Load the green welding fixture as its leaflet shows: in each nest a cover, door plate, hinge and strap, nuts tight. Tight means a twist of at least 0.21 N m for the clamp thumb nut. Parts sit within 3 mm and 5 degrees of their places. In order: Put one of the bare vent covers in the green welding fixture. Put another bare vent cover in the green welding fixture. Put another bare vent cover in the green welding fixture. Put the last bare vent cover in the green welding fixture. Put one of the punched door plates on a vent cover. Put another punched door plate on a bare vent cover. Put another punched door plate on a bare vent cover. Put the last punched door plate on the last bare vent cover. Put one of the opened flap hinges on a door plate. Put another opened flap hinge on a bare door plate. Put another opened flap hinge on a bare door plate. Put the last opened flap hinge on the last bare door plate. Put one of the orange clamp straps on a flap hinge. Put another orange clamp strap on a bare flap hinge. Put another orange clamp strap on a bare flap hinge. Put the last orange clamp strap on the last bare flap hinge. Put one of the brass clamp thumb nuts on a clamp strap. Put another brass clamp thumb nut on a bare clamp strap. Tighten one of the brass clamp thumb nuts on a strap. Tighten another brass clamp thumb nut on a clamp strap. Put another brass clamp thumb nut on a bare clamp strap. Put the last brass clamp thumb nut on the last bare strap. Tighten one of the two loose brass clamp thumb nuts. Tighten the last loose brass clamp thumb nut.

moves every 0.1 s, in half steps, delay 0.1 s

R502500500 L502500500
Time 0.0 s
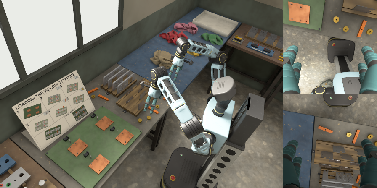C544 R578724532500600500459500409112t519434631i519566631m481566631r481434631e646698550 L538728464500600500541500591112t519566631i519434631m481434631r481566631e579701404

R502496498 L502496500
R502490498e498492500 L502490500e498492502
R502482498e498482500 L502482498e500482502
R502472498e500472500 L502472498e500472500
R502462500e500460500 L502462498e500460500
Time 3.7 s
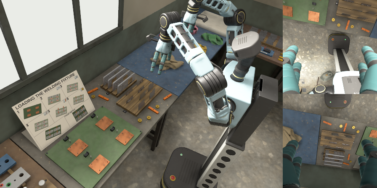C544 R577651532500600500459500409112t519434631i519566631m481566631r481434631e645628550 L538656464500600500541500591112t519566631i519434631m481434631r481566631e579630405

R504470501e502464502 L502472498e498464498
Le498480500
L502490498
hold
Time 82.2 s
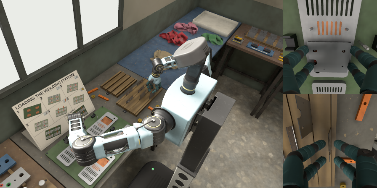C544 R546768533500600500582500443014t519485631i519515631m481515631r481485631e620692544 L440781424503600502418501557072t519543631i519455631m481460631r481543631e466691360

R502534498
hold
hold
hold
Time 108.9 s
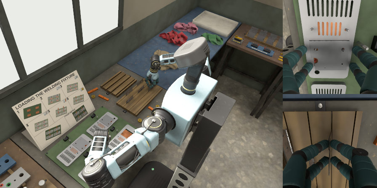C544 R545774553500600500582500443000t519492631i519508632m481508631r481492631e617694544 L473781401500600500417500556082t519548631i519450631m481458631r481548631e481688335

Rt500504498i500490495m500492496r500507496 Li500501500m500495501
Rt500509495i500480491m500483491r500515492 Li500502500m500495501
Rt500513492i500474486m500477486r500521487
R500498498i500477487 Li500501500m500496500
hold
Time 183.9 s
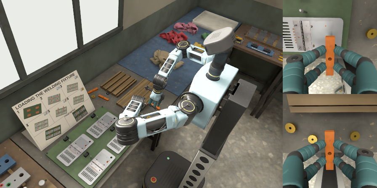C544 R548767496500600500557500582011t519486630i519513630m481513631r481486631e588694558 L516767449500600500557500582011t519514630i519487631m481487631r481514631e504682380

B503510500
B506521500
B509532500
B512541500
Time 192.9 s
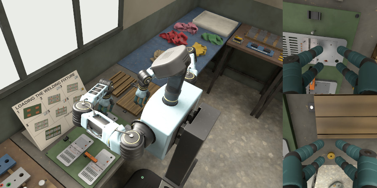C544 R524763495500600500557500582019t519482631i519518631m481518631r481482631e590686528 L470767476500600500547500588024t519520631i519480631m481480631r481521631e455691405

hold
L499498496
R499498496 L497500493
hold
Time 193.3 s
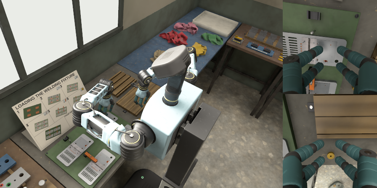C544 R525763495500600500557500582019t519482631i519518631m481518631r481482631e590686528 L470768477500600500547500588024t519520631i519480631m481480631r481521631e455691404

hold
hold
L500498498
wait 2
B502498500
B509491500
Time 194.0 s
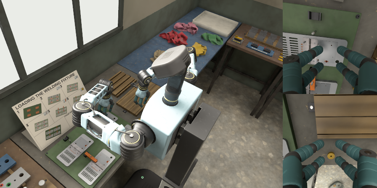C544 R524763495500600500557500582019t519482631i519518631m481518631r481482631e590686528 L469768476500600500547500588024t519520631i519480631m481480631r481521631e454691405

B519481500
B529472500
B538464500
L499502506 B543458500
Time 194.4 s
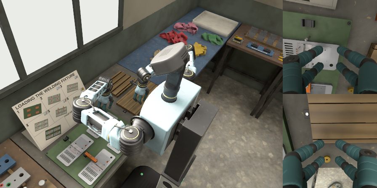C544 R522762506500600500557500582019t519482631i519518631m481518631r481482631e587686543 L467767488500600500547500588024t519520631i519480631m481480631r481521631e451691419

B545456500
B543458500
B540462500
B533469500
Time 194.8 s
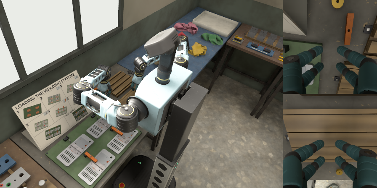C544 R517763530500600499557500582019t519482631i519518631m481518631r481482631e583686562 L462768511500600500547500588024t519520631i519480631m481480631r481521631e448691438

B523477500
B512488500
hold
hold
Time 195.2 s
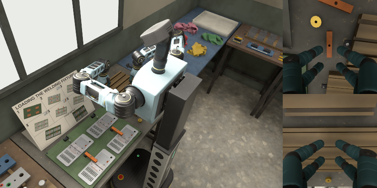C544 R514763544500600499557500582019t519482631i519518631m481518631r481482631e580686576 L459768525500600499547500588024t519520631i519480631m481480631r481521631e444691452

hold
hold
hold
hold
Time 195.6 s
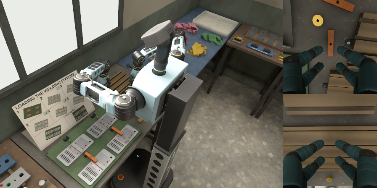C544 R515762543500600500557500582019t519482631i519518631m481518631r481482631e580686576 L460767524500600500547500588024t519520631i519480631m481480631r481521631e445691452

hold
hold
L501528494
L501560494
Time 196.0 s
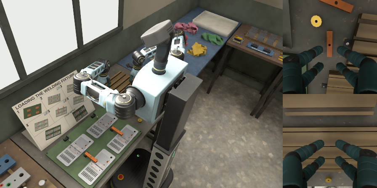C544 R515763543500600500557500582019t519482631i519518631m481518631r481482631e580686576 L460768525500600500547500588024t519520631i519480631m481480631r481521631e445691452

L501586496
L501592496
L501582494
L503564496
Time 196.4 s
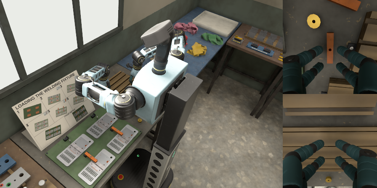C544 R515763543500600500557500582019t519482631i519518631m481518631r481482631e580686576 L459780524500600499547500588024t519520631i519480631m481480631r481521631e448698454

L501540496
hold
hold
hold
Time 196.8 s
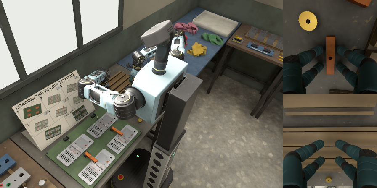C544 R515763543500600500557500582019t519482631i519518631m481518631r481482631e580686576 L460786524500600500547500588024t519520631i519480631m481480631r481521631e449701455

hold
hold
Lt500496500i500505500m500505500r500495500
hold
Lt500496500i500505500m500505500
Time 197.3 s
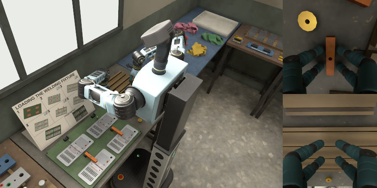C544 R515763543500600500557500582019t519482631i519518631m481518631r481482631e580686576 L460786524500600500547500588020t519518631i519482631m481482631r481518631e449701454

Lt500496500i500505500m500505500r500495500
Lt500496500i500505500m500505500r500495500
Lt500501500i500501500m500502500r500501500
Lt500497499i500506498m500506498r500494498
Lt500493497i500512495m500512495r500488495
Lt500489496i500516493m500516493r500483493
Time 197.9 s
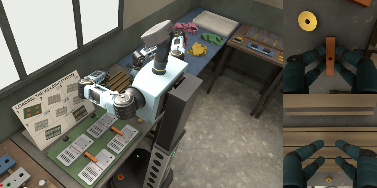C544 R515763543500600500557500582019t519482631i519518631m481518631r481482631e580686576 L460786524500600500547500588012t519515631i519487631m481487631r481515631e449701454

hold
hold
Lm500515493
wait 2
R481500505500514500500t500497500i500503500m500503500r500497500 L501476496
R459504513500530500500 L501452494
R434506521500556500500r500498500 L497420479
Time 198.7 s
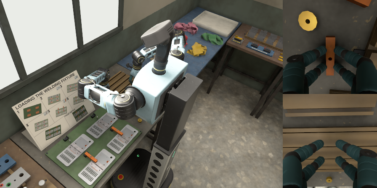C544 R513763544500600499561500579023t519480631i519520631m481520631r481480631e578686576 L460784524500600500547500588011t519514630i519487631m481487631r481514631e448700454

R416508528502580500500 L491398460
R408508529502598500500 L485388435
R408506529502606500500 L482388412
R410506527502610502500e425506498 L478398393
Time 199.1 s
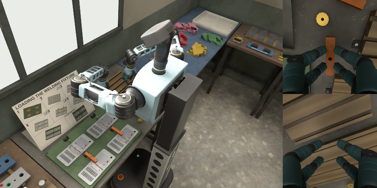C544 R501764549501600500586499551025t519479631i519521631m481521631r481479631e570687577 L458771519500600501547500588011t519514630i519487631m481487631r481514631e442693449

R414506528502612502500 L476414376
R414506528502612502500 L472434365
R414506530502612500500 L471456357
R410506531502612500500 L470484353
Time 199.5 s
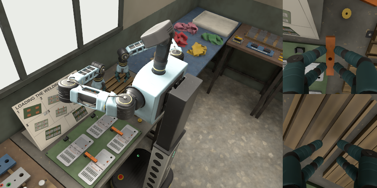C544 R488765553501600499600499495025t519479631i519521631m481521631r481479631e559688577 L454758501499600501547499588011t519514630i519487631m481487631r481514631e433684432

R405508533502610500500 L470508355
R405508533502600502500 L473528370e498500378
R412508530502584502500 L480538391
R437504522502556502500 L488532427
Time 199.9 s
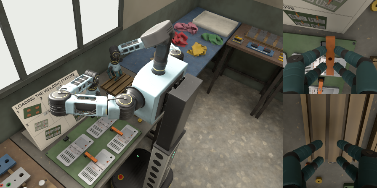C544 R474767559501600499582499442025t519479631i519521631m481521631r481479631e547691574 L449759480499600501547499588011t519514630i519487631m481487631r481514631e430682410

R463502512502532502500
hold
hold
hold
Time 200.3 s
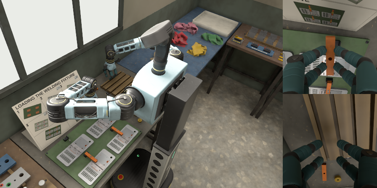C544 R467767561500600500569499428025t519479631i519521631m481521631r481479631e541692572 L447762473500600500547500588011t519514630i519487631m481487631r481514631e431683402

hold
B500501500
B500508500
B500522500
B499537500
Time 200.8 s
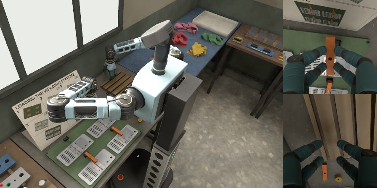C544 R467768561500600499569500427025t519479631i519521631m481521631r481479631e540692571 L447762473500600500547500588011t519514630i519487631m481487631r481514631e430683402

B499549501
L496500487 B499554502
B499554501
B499547501
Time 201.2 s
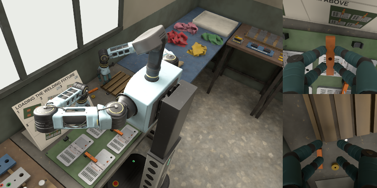C544 R456767544500600500569500428025t519479631i519521631m481521631r481479631e529692556 L436763456500600500547500588011t519514630i519487631m481487631r481514631e421683385

B499535500
B499520500
hold
hold
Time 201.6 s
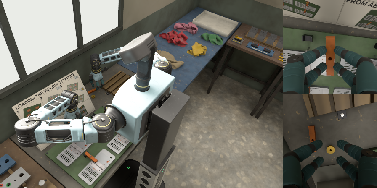C544 R447767531500600500569500428025t519479631i519521631m481521631r481479631e522692543 L428763443500600500547500588011t519514630i519487631m481487631r481514631e412683373

hold
hold
hold
hold
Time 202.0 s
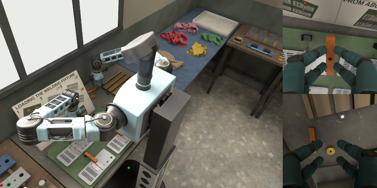C544 R448768532500600500569500428025t519479631i519521631m481521631r481479631e521692543 L429762444500600500547500588011t519514630i519487631m481487631r481514631e412683373

hold
hold
R504500501
hold
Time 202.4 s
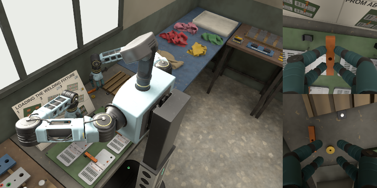C544 R448767532500600500569500428025t519479631i519521631m481521631r481479631e521692543 L428763444500600500547500588011t519514630i519487631m481487631r481514631e412683373

hold
hold
R486498512
R467498525
